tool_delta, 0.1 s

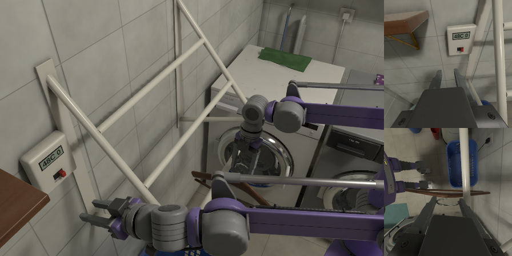R 177 833 736, -7 99 -11, -77 1 64, 57. L -226 634 430, -80 42 43, 48 0 88, 31. Camera 972, 0 66 75, 100 -1 0

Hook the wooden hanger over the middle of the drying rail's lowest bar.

R503501501500500498490 L500500499
